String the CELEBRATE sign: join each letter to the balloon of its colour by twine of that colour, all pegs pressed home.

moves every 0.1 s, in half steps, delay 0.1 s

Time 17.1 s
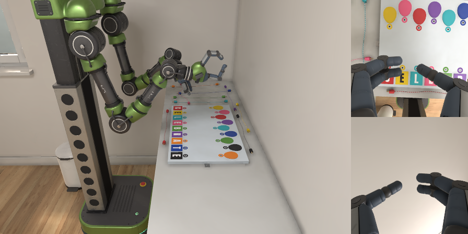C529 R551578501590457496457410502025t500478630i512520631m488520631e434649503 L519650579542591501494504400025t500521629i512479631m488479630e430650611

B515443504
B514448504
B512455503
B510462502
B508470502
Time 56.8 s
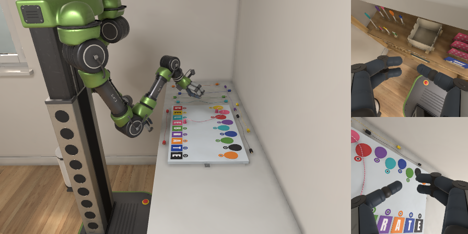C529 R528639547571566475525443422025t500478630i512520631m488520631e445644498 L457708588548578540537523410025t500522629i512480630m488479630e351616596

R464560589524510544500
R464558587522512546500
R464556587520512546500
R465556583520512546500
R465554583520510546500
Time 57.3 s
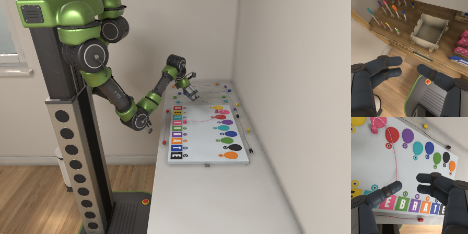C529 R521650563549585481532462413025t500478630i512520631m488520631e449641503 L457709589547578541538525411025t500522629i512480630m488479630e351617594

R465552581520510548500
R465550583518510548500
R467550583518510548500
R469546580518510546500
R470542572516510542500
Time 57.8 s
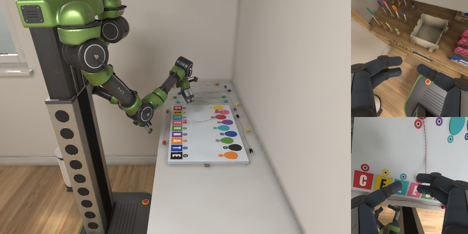C529 R514661580519598489534483408025t500478630i512520631m488520631e455636510 L457709589547578541538524411025t500522629i512480630m488479630e351617594

R473534560515508535500
R478526548511508529500
R483518533508506521500
hold
hold
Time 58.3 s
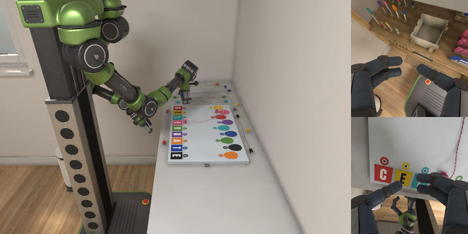C529 R509667591497600496531498405025t500478630i512520631m488520631e460631514 L457709589547578541538524411025t500522629i512480630m488479630e351617594

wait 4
R500500498
R500500496
hold
hold
hold
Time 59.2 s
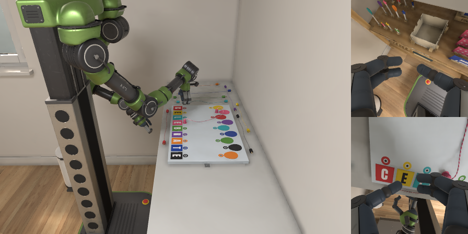C529 R509667592495600497531499405025t500478630i512520631m488520631e460631515 L457709589547578541538524411025t500522629i512480630m488479630e351617594

hold
B500502500
B499507500
B498515500
B496523500
B495531500
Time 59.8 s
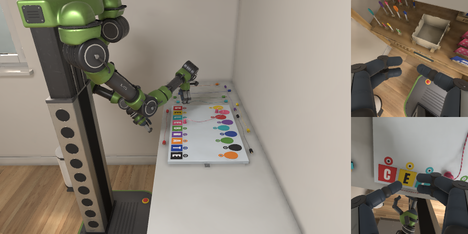C529 R509667596495600498531499405025t500478630i512520631m488520631e459631520 L456709594547578542538525411025t500522629i512480630m488479630e350617600

B493539499
B493545499
B492551500
B491555500
B490560499
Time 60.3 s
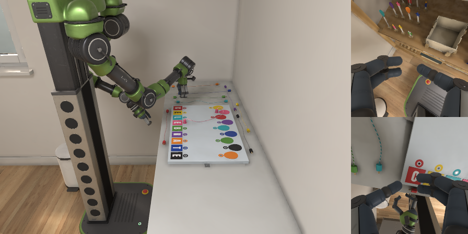C529 R505667620495600497531499405025t500478630i512520631m488520631e456631544 L453709618547578541538525411025t500522629i512480630m488479630e347617624

B490563499
B489565500
B489566500
B489567499
B490566499
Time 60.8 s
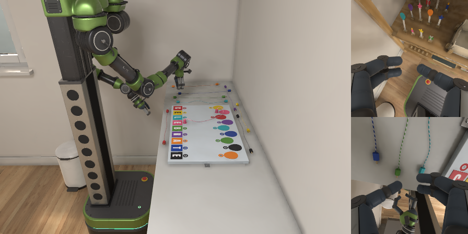C529 R501667654495600497530499405025t500478630i512520631m488520631e452631577 L449709652547578541538524411025t500522629i512480630m488479630e343617657

B490564499
B490561500
B490557500
B491552500
B493546499
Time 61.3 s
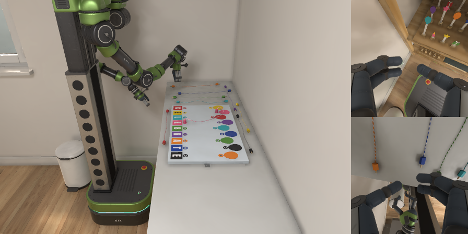C529 R497667683495600497530499405025t500478630i512520631m488520631e448631603 L445709681547578541537524411025t500522629i512480630m488479630e340617683

B494540499
B495533500
B496526500
B497518500
B498510500
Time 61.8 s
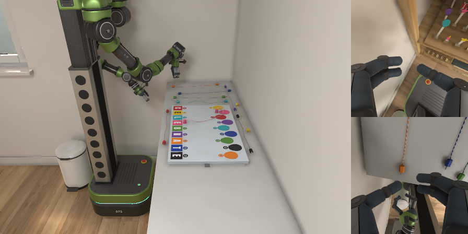C529 R495667701495600497530499405025t500478630i512520631m488520631e445631624 L443709699547578541537524410025t500522629i512480630m488479630e337617705

hold
hold
hold
hold
hold
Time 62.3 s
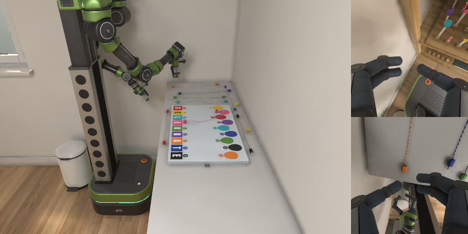C529 R495667701495600497530499405025t500478630i512520631m488520631e445631625 L443709699547578541537525411025t500522629i512480630m488479630e337617705

hold
hold
hold
hold
hold
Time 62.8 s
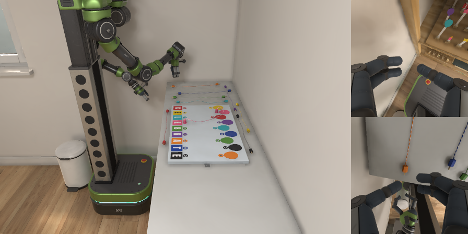C529 R495667702495600497530499405025t500478630i512520631m488520631e445631625 L443709700547578541537524411025t500522629i512480630m488479630e337617705

hold
hold
R493542511500498500500
R490582523
R488602523
R493590513
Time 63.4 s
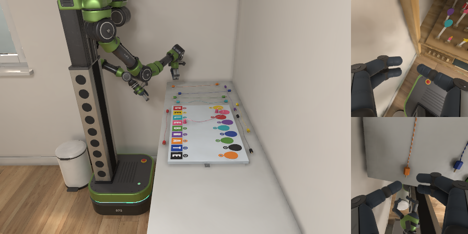C529 R494677704495600497531499405025t500478630i512520631m488520631e445631626 L443709700547578541537524411025t500522629i512480630m488479630e337617705

R496570504
R498554500
R498540498
R498530498
R498520498
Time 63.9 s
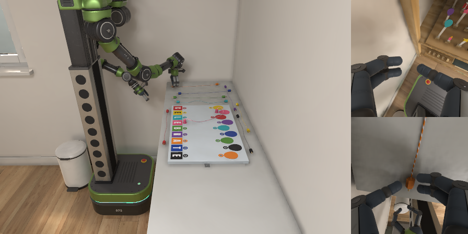C529 R494688705495600497531499405025t500478630i512520631m488520631e444631626 L443709700547578541537524411025t500522629i512480630m488479630e337617705

R498514498
R498508498
hold
hold
Rt500504500i500496500m500496500
Rt500505500i500495500m500495500
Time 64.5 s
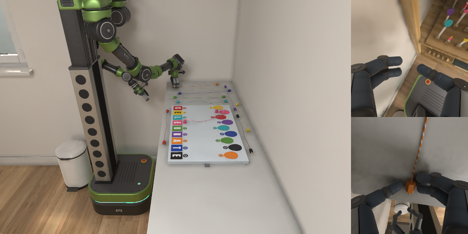C529 R494690705495600497531499405025t500479629i512520631m488520631e444631625 L443709700547578541537524411025t500522629i512480630m488479630e337617705

Ri500495500m500495500
Rt500504501i500495500m500495500
Rt500504501i500495500m500495500
Rt500504501i500495500m500495500
Rt500499500i500495500m500499500
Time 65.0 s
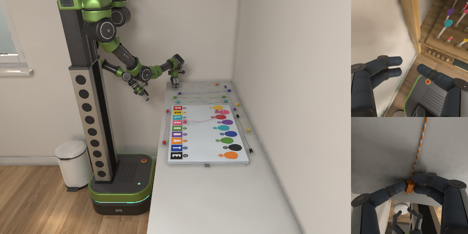C529 R494690705495600497531499405010t500485630i512512631m488513631e444631625 L443709700547578541537524411025t500522629i512480630m488479630e337617705

Rt500499500i500495500
Ri500494499m500500499
Ri500494499
Ri500494499
Ri500494499
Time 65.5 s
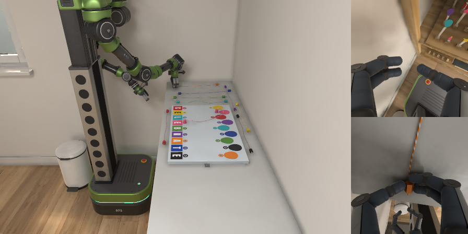C529 R494690705495600497531499405009t500485629i512507631m488513631e444631625 L443709700547578541537524411025t500522629i512480630m488479630e337617705

Ri500499499
Rt500503499i500498498m500498499
R498500500t500504498i500497498m500497499
R498492500
R500480498
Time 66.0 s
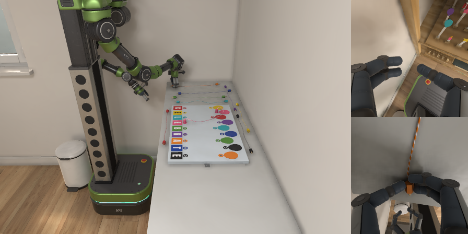C529 R494690705495600497531499405007t500485629i512506631m488513631e444631625 L443709700547578541537524411025t500522629i512480630m488479630e337617705

R504456498502498496500
R510432495503496490500
R521404492506494482500m500498499
R533382487508494479500
R550370482508494475500t500503499i500497498m500497499
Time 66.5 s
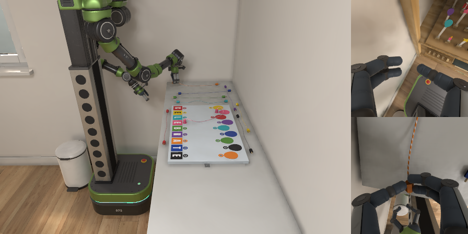C529 R497677704502600500533499406005t500486628i512505631m488512630e444632624 L443709700547578541537524411025t500522629i512480630m488479630e337617705

R562368477508494473500
R575374474509494471500
R581380473509496471500
R587384471509496471500m500497498
R591386470509496471500
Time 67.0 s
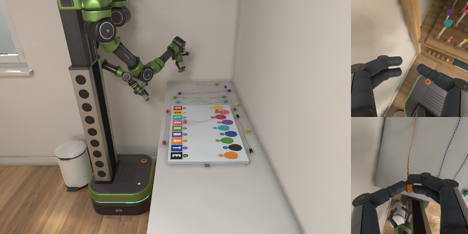C529 R509655701519598506536498407005t500487628i512505631m488512631e447631624 L443709700547578541537524411025t500522629i512480630m488479630e337617705

R593388470509496471500
R593388468511496471500
R593388468511496471500
R593388468511498469500
R591388466509498469500
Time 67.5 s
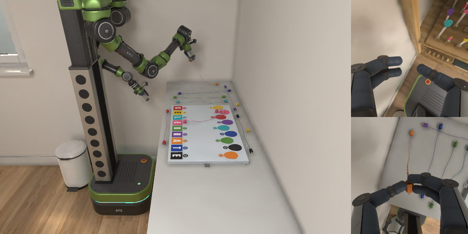C529 R530630695539591513538497408005t500487628i512505631m488512631e457623624 L443709700547578541537524411025t500522629i512480630m488479630e337617705

R587388466509498469500
R584384459509496469500
R578384453511496467500
R571382442511496467500
R560384429511496467500
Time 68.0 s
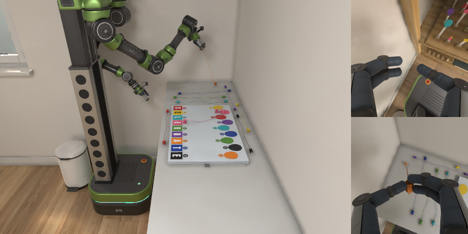C529 R547608687557579520539495408005t500487628i512505631m488512631e466617622 L443709700547578541537524411025t500522629i512480630m488479630e337617705

R544392414509496467500
R527400398509496467500
R510416382509496467500
R495432369507496466500
R482450360507498468500
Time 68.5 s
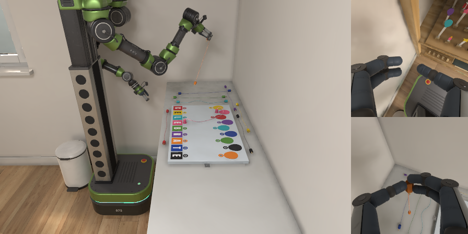C529 R554591671571565526541492409005t500487628i512505631m488512631e470617616 L443709700547578541537524411025t500522629i512480630m488479630e337617705

R475464355505498470500
R469478353504498472500
R465488350504498472500
R463494352502498474500
R463498352502500474500
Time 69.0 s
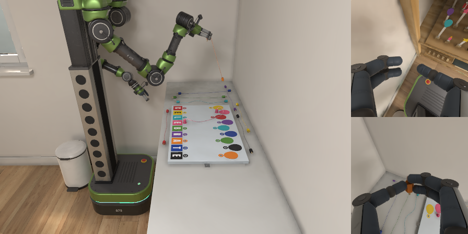C529 R549584640583547530540487409005t500487628i512505631m488512631e465629596 L443709700547578541537524411025t500522629i512480630m488479630e337617705

R463500352502500474500
R463502352502500474500
R463502352502500474500
R463502354500502476500
R463502354500502476500
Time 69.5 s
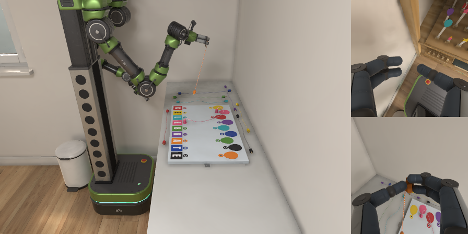C529 R542584611590532531538482409005t500487628i512505631m488512631e455637580 L443709699547578541537525411025t500522629i512480630m488479630e337617705

R464502356500502476500
R466504362500502476500
R469502373500502478500
R473502391500504480500
R478500412501504484500
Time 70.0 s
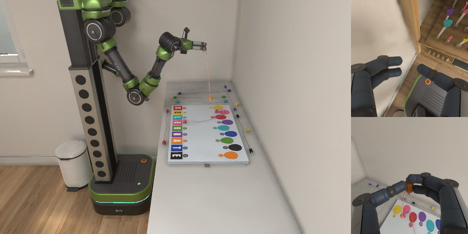C529 R536585585594518530533476409005t500487628i512505631m488512631e444642568 L443709699547578541537525411025t500522629i512480630m488479630e337617705

R485500442
hold
hold
hold
hold
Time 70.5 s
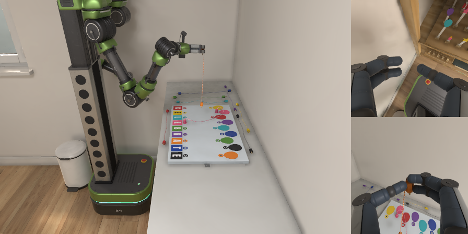C529 R534585577595513529531475408005t500487628i512505631m488512631e441643566 L443709699547578541537525411025t500522629i512480630m488479630e337617705

hold
hold
R498498502
R498498504
hold
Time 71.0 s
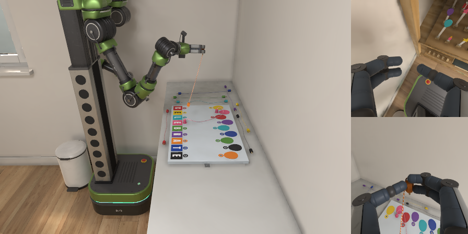C529 R534585578595513528531475408005t500487628i512505631m488512631e441643566 L443709699547578541537525411025t500522629i512480630m488479630e337617705

hold
hold
hold
hold
hold
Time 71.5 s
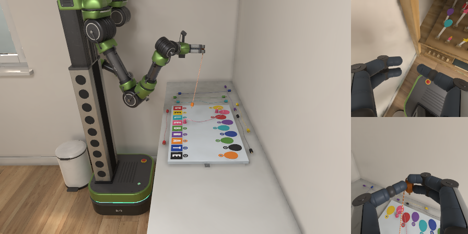C529 R534585578595513528531475408005t500487628i512505631m488512631e441643566 L443709699547578541537525411025t500522629i512480630m488479630e337617705

hold
hold
hold
hold
R498502500
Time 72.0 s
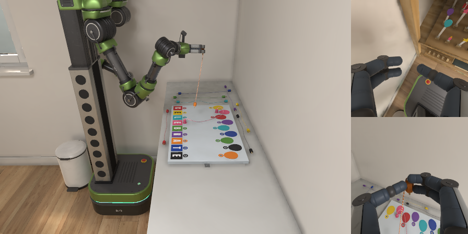C529 R534585578595513528531475408005t500487628i512505631m488512631e441643566 L443709699547578541537525411025t500522629i512480630m488479630e337617705

R498526498500500502500
R499554494502502504500
R502586478503506506500
R504606458503510508500
R510604427503514508500
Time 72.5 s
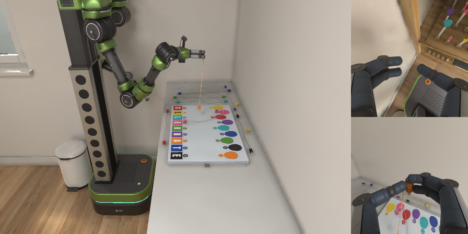C529 R535595575595516527530477407005t500487628i512505631m488512631e434646569 L443709699547578541537525411025t500522629i512480630m488479630e337617705

R517588399503518508500
R521570377503518506500
R524556366505520507500
R524550362506518505500
R524550362506520505500
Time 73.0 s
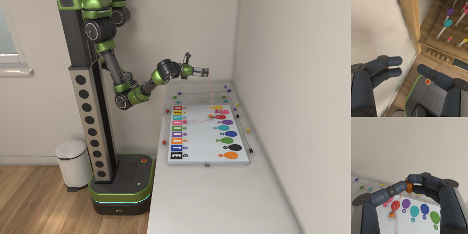C529 R539610552597519516520481404005t500487628i512505631m488512631e430646565 L443709699547578541537525411025t500522629i512480630m488479630e337617705

R524554364504518504500
R524560368504518504500
R523568372503518506500
R523574376505518507500
R520584381505518507500
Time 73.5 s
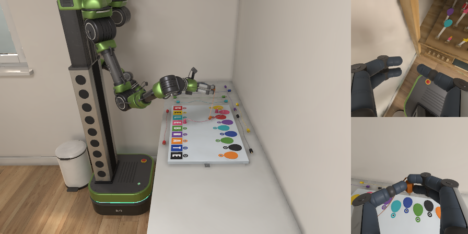C529 R544622526597522506509485402005t500487628i512505631m488512631e433644557 L443709699547578541537525411025t500522629i512480630m488479630e337617705

R520590385505518507500
R517598393503518506500
R517604399503518506500
R516612405505518508500
R516616413505518508500
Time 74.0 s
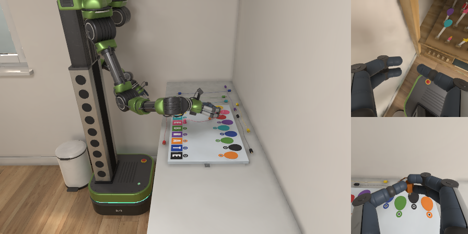C529 R548642505596526496498489401005t500487628i512505631m488512631e435641551 L443709699547578541537525411025t500522629i512480630m488479630e337617705

R515622419505518508500
R512624427503518508500
R509620439503518508500
R508610451503516508500
R505592464503514508500
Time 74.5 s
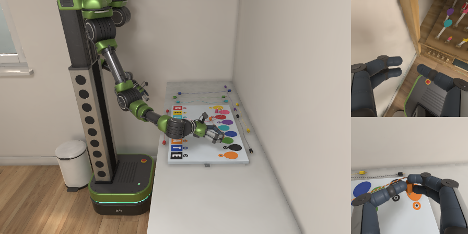C529 R551664491594531487489491401005t500487628i512505631m488512631e438638545 L443709699547578541537525411025t500522629i512480630m488479630e337617705

R502572474501510506500
R499544486502508504500
hold
hold
hold
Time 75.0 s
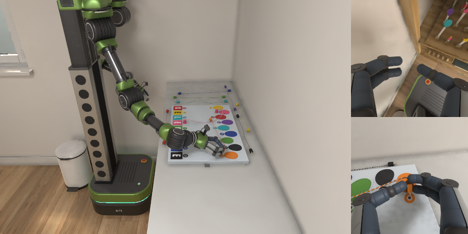C529 R551675486592534481483492402005t500487628i512505631m488512631e441635542 L443709699547578541537525411025t500522629i512480630m488479630e337617705

hold
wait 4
R496506502498498502500
R496514504496498502500
R498518504
R500518502
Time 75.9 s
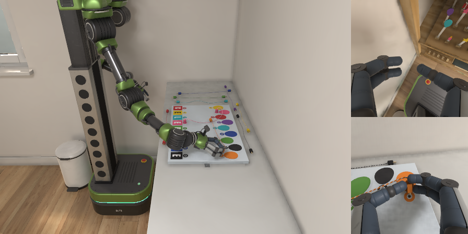C529 R551677487592534481484491402005t500487628i512505631m488512631e441635542 L443709699547578541537525411025t500522629i512480630m488479630e337617705

R504514500
R504510500
R504506500
R500504502
R494504503
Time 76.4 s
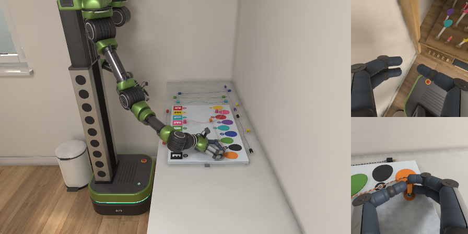C529 R552679486592534481484491402004t500487628i512505631m488512630e442633541 L443709699547578541537525411025t500522629i512480630m488479630e337617705

R488506505
R484508505
R484510505
R484512503i500497498
R488512503
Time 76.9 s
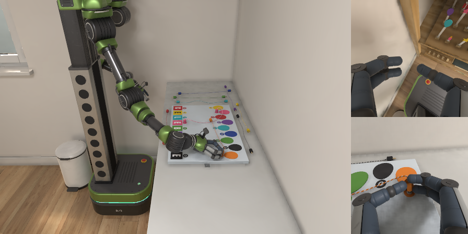C529 R550680487592534481484490402004t500487628i512505630m488512630e441634542 L443709699547578541537525411025t500522629i512480630m488479630e337617705

R492514503
R496512504
hold
hold
R498504502t500501499i500499499m500499500
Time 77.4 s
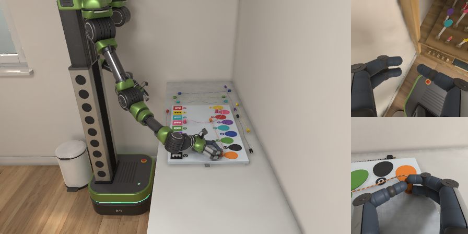C529 R549681487592534481484490402003t500487628i512505630m488510630e440635542 L443709699547578541537525411025t500522629i512480630m488479630e337617705

R500498502t500497500i500506500m500504500
R500494502t500493501i500513501m500508501
R500488502t500491502i500515501m500510501
R501468506501500508500i500513501m500507501
R505452514504500518500i500506500
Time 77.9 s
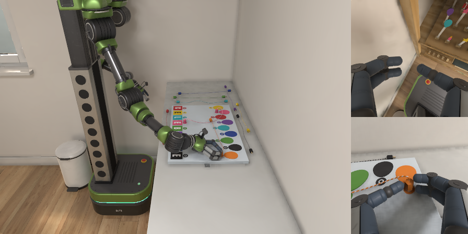C529 R549680487592535481484491402022t500480629i512518631m488519631e440636543 L443709699547578541537525411025t500522629i512480630m488479630e337617705

R514450525508502527500
R519466534510502529500
R517490530508502521500
R512510519
R505524507
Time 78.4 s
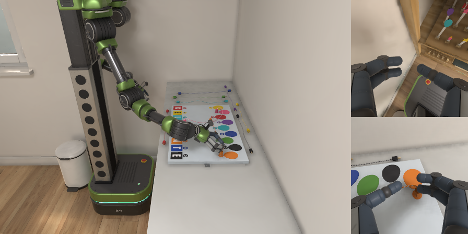C529 R552675492585550483484493402025t500478630i512521630m488520631e441636545 L443709699547578541537525411025t500522629i512480630m488479630e337617705

R500530500500500502500
R500528498
R502528496
R501524494m500503503
R499518494
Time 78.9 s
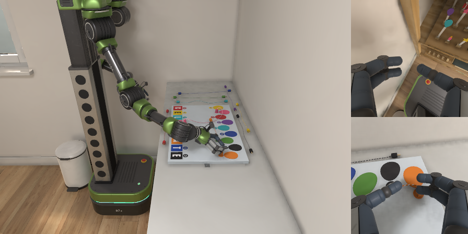C529 R552677491585550482484492402024t500478630i512521630m488518627e443635544 L442709700547578541537524411025t500522629i512480630m488479630e337617705

R494516499m500505505
R492516505
R495516510m500507506
R499518508m500508506
R502518504
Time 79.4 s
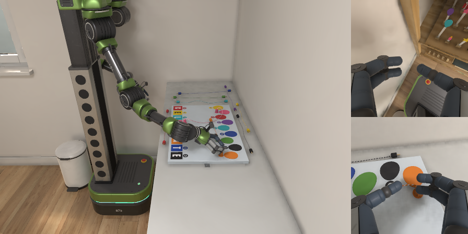C529 R552677491585550482484492402024t500478630i512521630m488519629e442635544 L442709700547578541537524411025t500522629i512480630m488479630e337617705

R502518500m500507506
R502518498
Rm500507506
Rm500508506
hold
Rm500509507
Rm500510507
R502516500
R500506500
R498496502500500500500m500511508
R490490503
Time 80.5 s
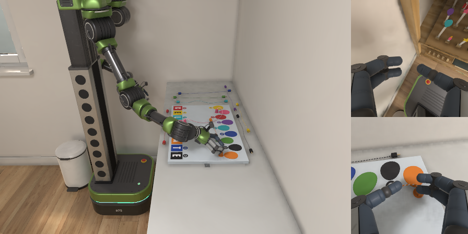C529 R552677492585550482484492402025t500478630i512521630m488519630e442636545 L442709700547578541537524411025t500522629i512480630m488479630e337617705

R482484502
R470470503
R459456508500500500500m500506502
R462444519505506507500m500496496
R469438529513514513500m500493494
